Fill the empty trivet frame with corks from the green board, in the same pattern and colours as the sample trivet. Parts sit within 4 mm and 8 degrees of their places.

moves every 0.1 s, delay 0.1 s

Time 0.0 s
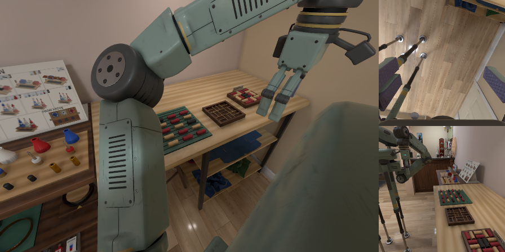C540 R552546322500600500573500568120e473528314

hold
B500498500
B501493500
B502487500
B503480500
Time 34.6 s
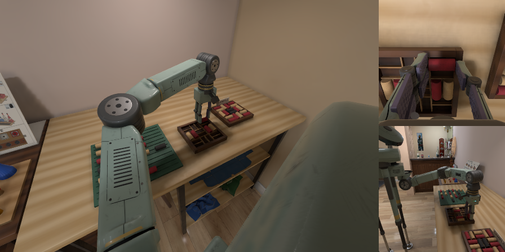C540 R518607391500600500588500547043e458557324

R500505500500500500510
R500502500500500500505
hold
hold
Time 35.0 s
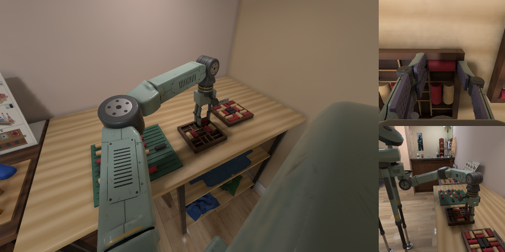C540 R518608391500600500588500547049e458558324

R500499500500500500506
R500493500
R499487499
R495482496
R488481491
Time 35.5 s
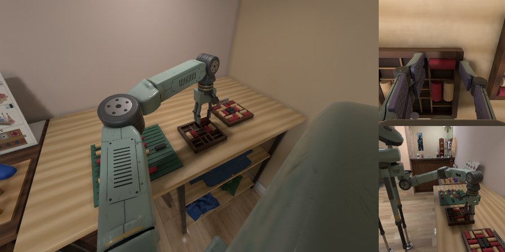C540 R517605391500600500588500547055e458555323

R476486481
R466492472
R457496466
R452498462
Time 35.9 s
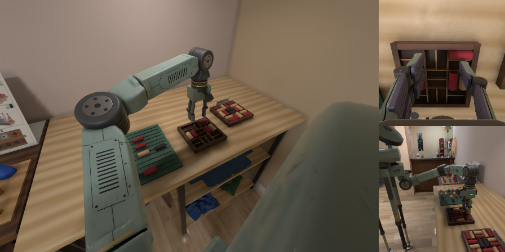C540 R506599382500600501588500547055e442552315

R452500461
R451501460
R449500459
R451501460
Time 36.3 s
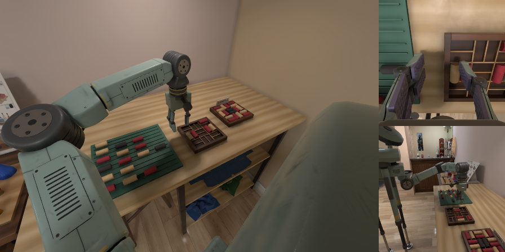C540 R485599366500600501588500547055e422552297

R450504460e464502450
R452507462
R457508466
R466509472
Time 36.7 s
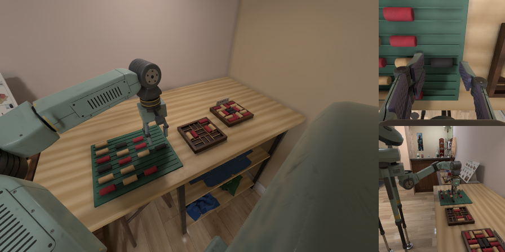C540 R464601349500600501588500547055e408554277

R476508481
R485505488
R493503494
hold
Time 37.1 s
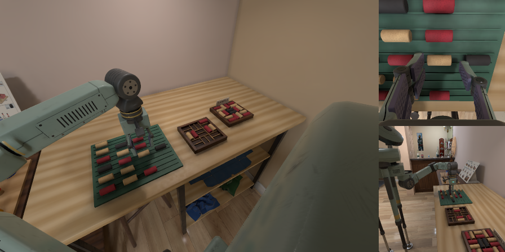C540 R455604342500600500588500547055e404557269

hold
hold
R500505501500499500500
R500510501
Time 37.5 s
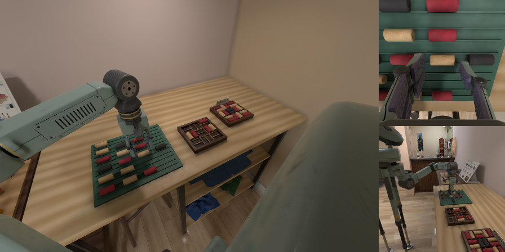C540 R455605342500600500588500548055e404557269

R500511500
R500509500500500500496
R500506500
R501503500500500500486
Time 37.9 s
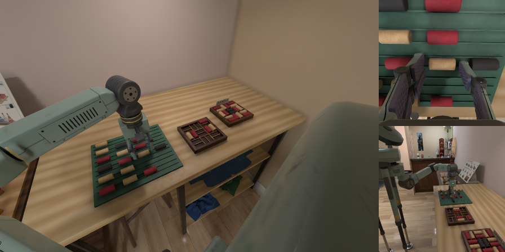C540 R455609342500600500588500548051e403559269

hold
R500501500
hold
R500499500
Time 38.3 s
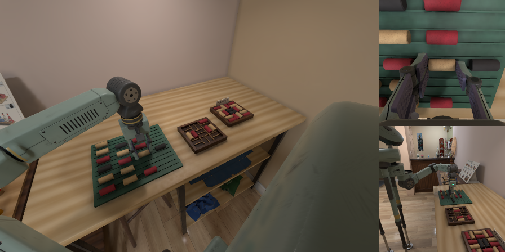C540 R455609342500600500588500548044e403559269

R500494500500500500495
R501487501
R506482504
R512481509
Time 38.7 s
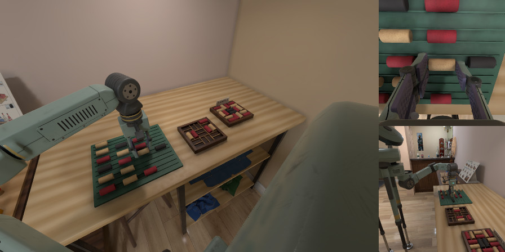C540 R456604343500600500588500548044e404557270

R524485517
R536490525
R545495531
R549499533
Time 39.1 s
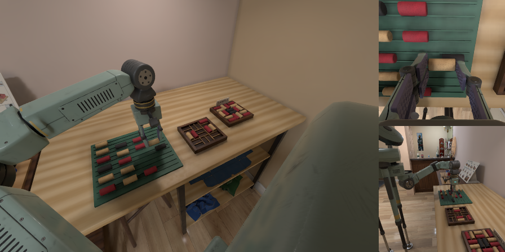C540 R470599352500600499588501548044e412552284

R552500535
R551500535
R552500536
R552501536
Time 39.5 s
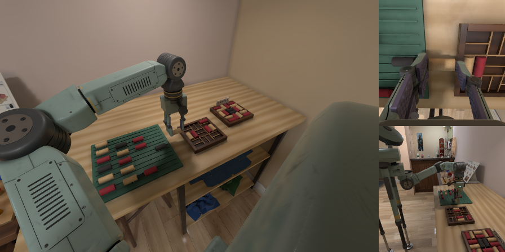C540 R492599367500600499588501548044e429551304

R551501535
R550501535
R543503530
R535506524
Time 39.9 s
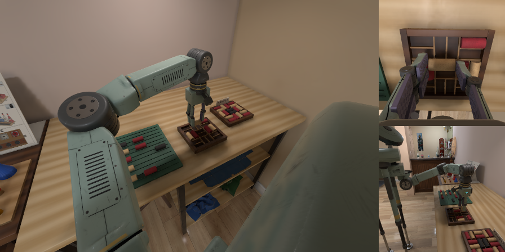C540 R513600381499600499588501548044e449552319

R524507518
R514506511
hold
R501501501
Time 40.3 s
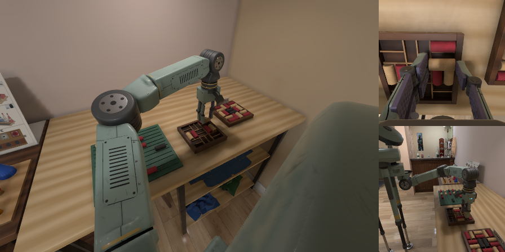C540 R521602386500600500588500548044e458553323

hold
hold
R500506500
R500512500
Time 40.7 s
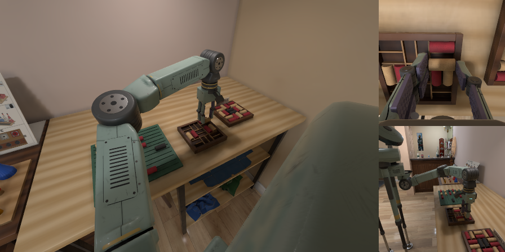C540 R521603386500600500588500548044e457554323

R500514501
R500512501
R500509500
R500505499500501500510
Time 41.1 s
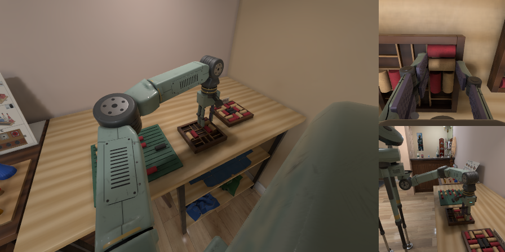C540 R521608386500600500588500548044e457556323

R500503500500501500505
R500501500
hold
R500499500500500500506
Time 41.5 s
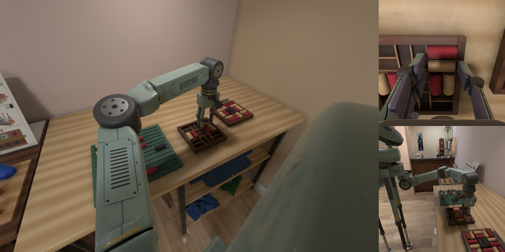C540 R521608386500600500588500547049e456557323

R500493500
R499486500
R494482497
R487482493
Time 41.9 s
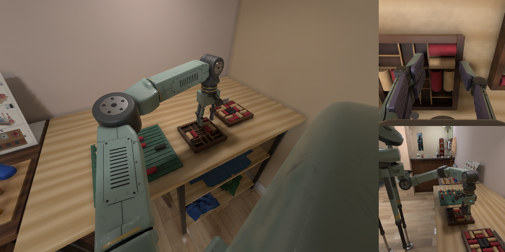C540 R520604386500600500588500547055e456554322

R473486487
R461491481
R450496476
R446498473
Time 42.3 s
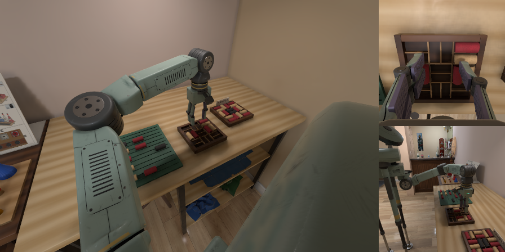C540 R505599378500600501588500547055e442552314

R444500472
R443500472
R444500472e461499460
R443501472
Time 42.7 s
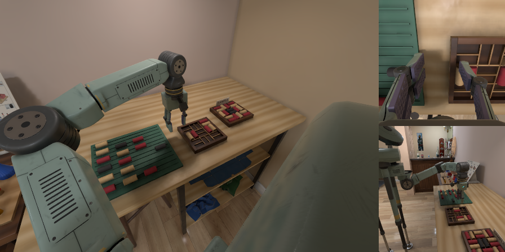C540 R481599367500600501588500547055e423551298

R444504472
R445508473
R451509476
R462508481
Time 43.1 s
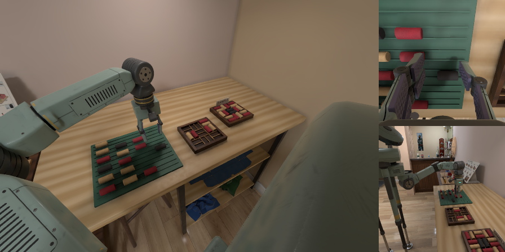C540 R458602356500600501588500547055e410554281

R473507486
R483505492
R492503496
hold
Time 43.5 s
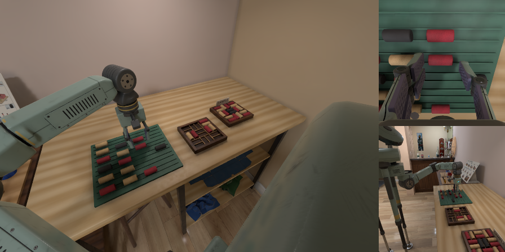C540 R450604352500600500588500547055e406557274

R500500500
hold
R500501500
R500506500
R500510500
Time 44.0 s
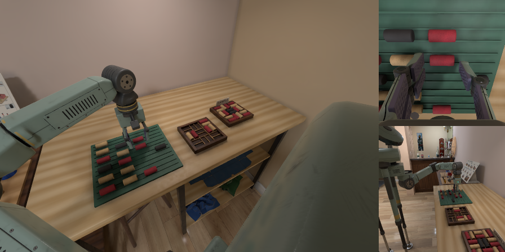C540 R450605352500600500588500547055e406557274

R500510500
R500508500500500499496
R500506500
R500504500500500500486
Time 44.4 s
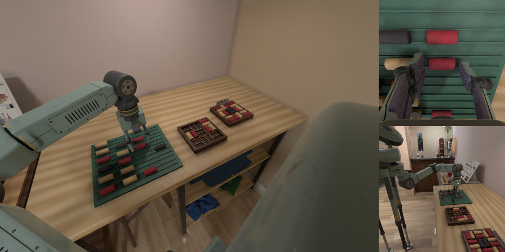C540 R450609352500600500588500547051e405559274

hold
hold
hold
R500499500
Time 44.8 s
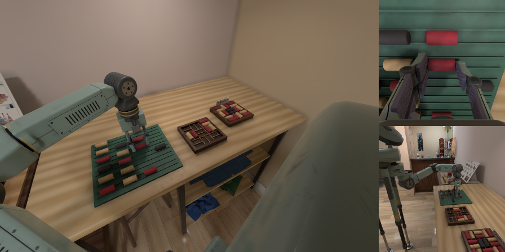C540 R450609352500600500588500547044e405559274

R500493500500500500495
R501486501
R506482504
R514481508
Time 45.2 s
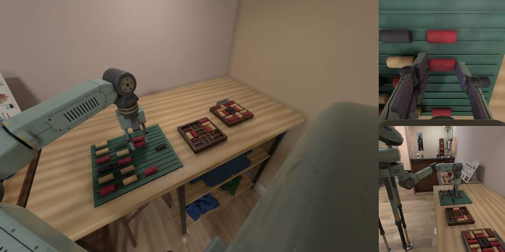C540 R451604353500600500588500547043e406557275

R526485516
R538490524
R549495530
R554499533
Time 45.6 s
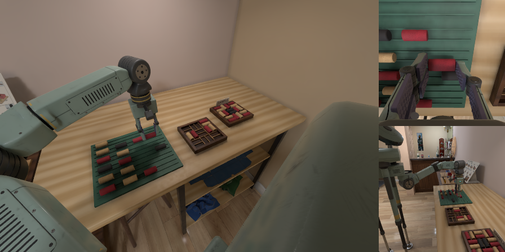C540 R466599361500600499588500547043e415553289

R555500534
R555501534
R549503529
R539506523
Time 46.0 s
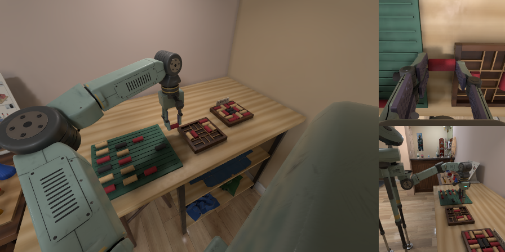C540 R488600375500600499588501547043e431552307

R527506517
R516506511
R506503505
R501501501
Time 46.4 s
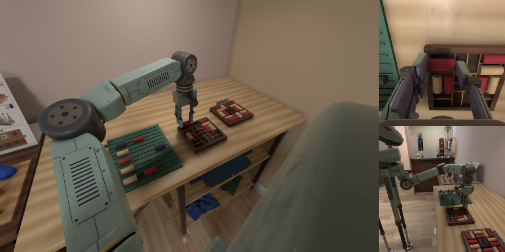C540 R496602380500600500588500547043e438553312

hold
hold
R500506500
R500513500
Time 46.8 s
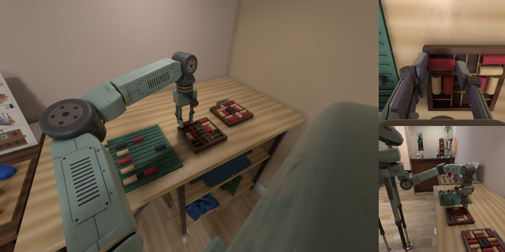C540 R496603380500600500588500547043e437554312

R500515500
R500512500
R500508500
R500505500500500500510
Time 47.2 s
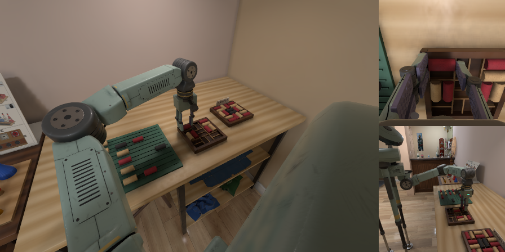C540 R497608380500600500588500547043e437556313

R500502500500500500505
hold
hold
R500499500500500500506
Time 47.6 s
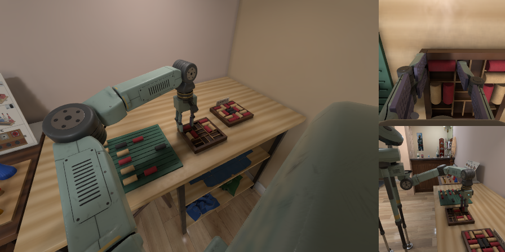C540 R497609380500600500588500547049e437556313

R500493500
R499486499
R496482495
R490482489
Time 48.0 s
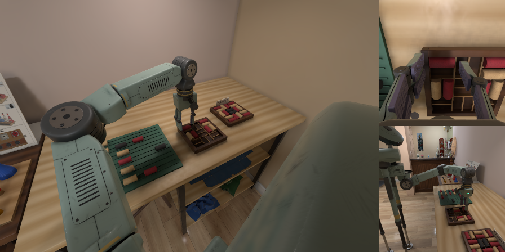C540 R496604379500600500588500547055e436554312

R480487479
R472491470
R465496462
R461499457
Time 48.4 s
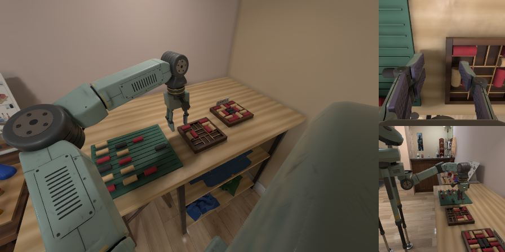C540 R485599367500600501588500547055e425552301

R459501454e463499452
R460500455
R461500456
R459501455
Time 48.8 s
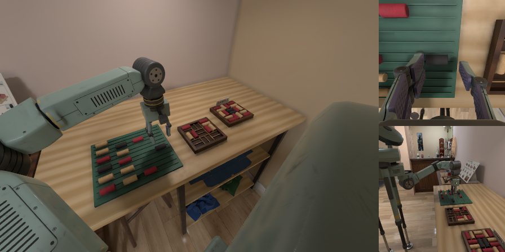C540 R468599349500600501588500547055e410552280

R459504454
R460506455
R465508461
R472509469
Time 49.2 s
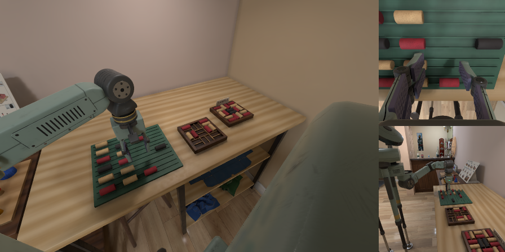C540 R451601330500600501588499547055e401557257

R481508479
R488506487
R494503494
hold
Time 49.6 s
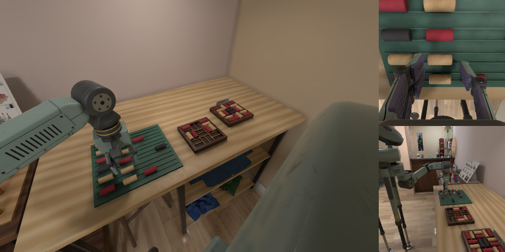C540 R445604324500600500588500547055e399560248

hold
hold
R500505500
R500510500
R500511500
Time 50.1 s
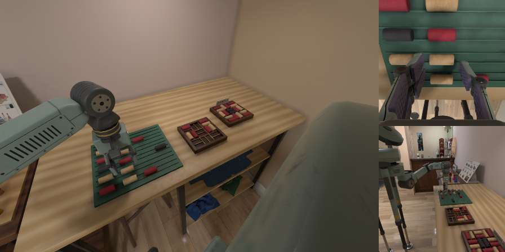C540 R445605324500600500588500547055e399561248

R500509500500500500496
R500506500
R500503500500500500486
hold
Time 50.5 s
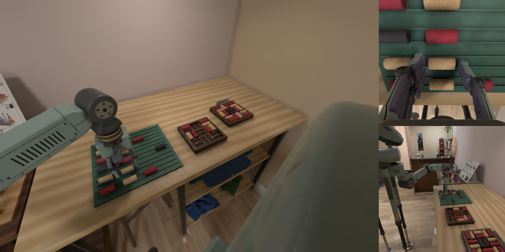C540 R445609324500600500588500547050e398562248

hold
hold
hold
R500494501500500500495
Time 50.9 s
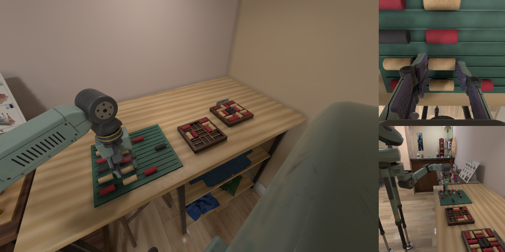C540 R445609324500600500588500547044e398562248

R500487501
R505482504
R511481510
R520486519
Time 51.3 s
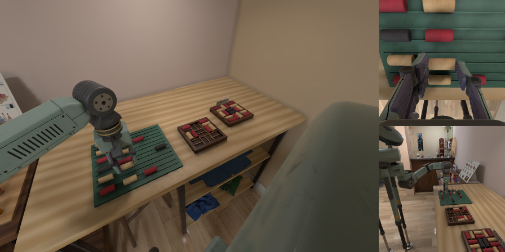C540 R447602326500600500588500547043e400559252

R529490528
R536495535
R540499538
R543500540e523488551
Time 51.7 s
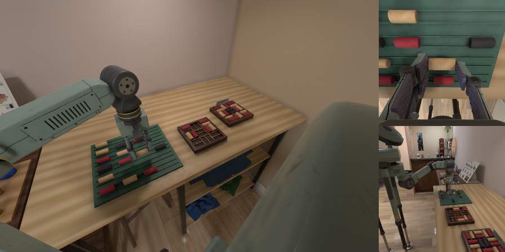C540 R462599340500600499588501547043e406553271

R543500540
R543500541
R542501541
R543501541
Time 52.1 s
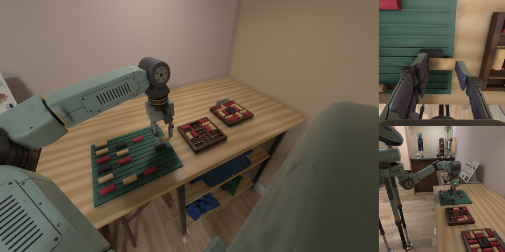C540 R480599357500600499588501547043e419550292

R542501540
R537503536
R530505529
R520506519
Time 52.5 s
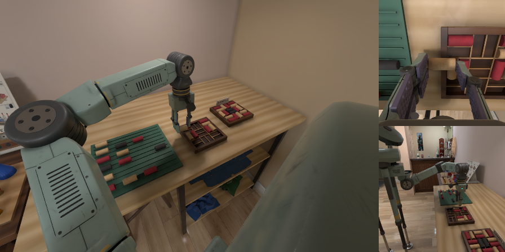C540 R496600371500600499588501547043e434550308

R511506512
R504503506
hold
hold
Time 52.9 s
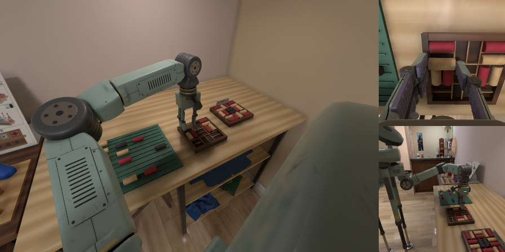C540 R499602374500600500588500547043e436551311

hold
hold
R500507499
R501513499
R500514500
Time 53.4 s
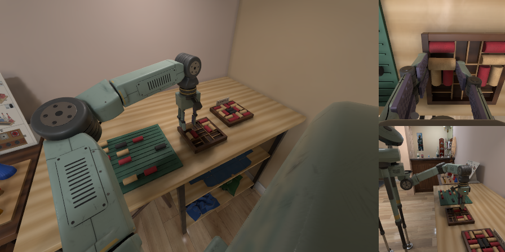C540 R499604374500600500588500547043e436553311

R500512500
R500508500
R500505500501499500510
R500502500500500500505
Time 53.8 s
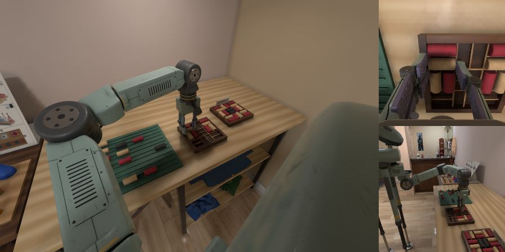C540 R499608374500600500588500547043e435554311

R500501500500500500500
hold
R500499500500500500505
R500493500
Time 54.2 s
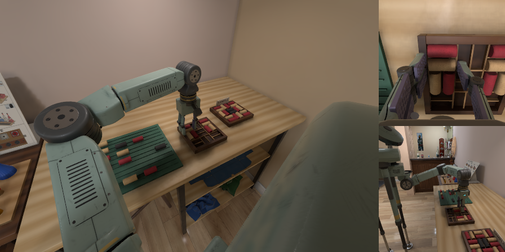C540 R499608374500600500588500548049e435554311

R499487499
R495482497
R487481494
R475486489
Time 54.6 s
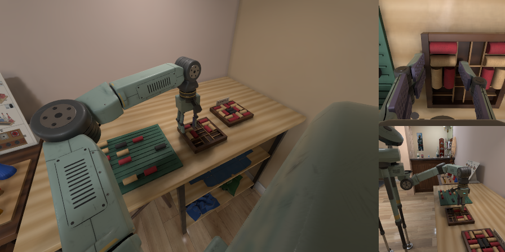C540 R498603373500600500588500548054e434551309

R464491482
R455497478
R451499476
R450500476
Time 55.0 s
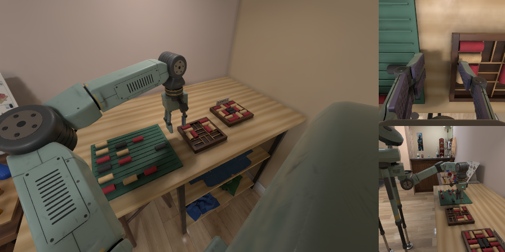C540 R482599366500600500588500548054e421551296

R449500475
R449501475
R449501475
R448503475e479504458
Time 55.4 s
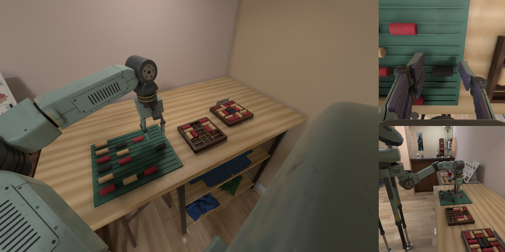C540 R460599355500600501588500548054e409553279

R451506476
R456508479
R465508483
R476507488
